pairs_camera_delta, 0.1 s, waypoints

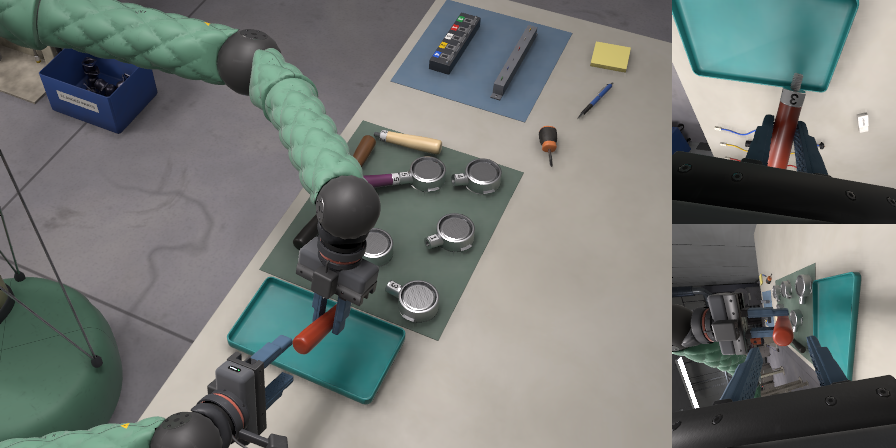R -74 193 1265, 52 -39 76, 0 89 46, 54. L -10 144 1357, -13 81 57, 84 40 -37, 25. Camera 1291, -3 -64 -77

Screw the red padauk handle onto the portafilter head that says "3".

R: position x=+28 y=-19 z=+38 | L: position x=+0 y=+0 z=+0 grip=-24
